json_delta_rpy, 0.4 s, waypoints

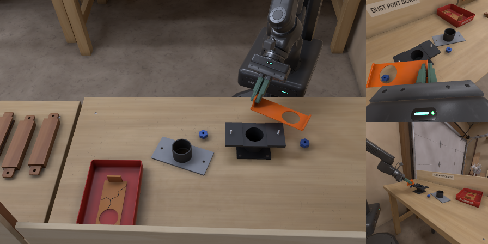R 442 24 110, 79 -9 -61, -10 -99 2, 4. Base. Camera 1215 213 972, -55 -31 -78, -43 90 -6

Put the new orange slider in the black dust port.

{"arm": {"position": {"x": 31.2, "y": 7.9, "z": 7.2}, "rotation": {"roll": 4.5, "pitch": 4.1, "yaw": -32.8}, "grip": 0.00}, "base": {"forward": -0.1, "left": 0.1, "turn_left": 0.0}}
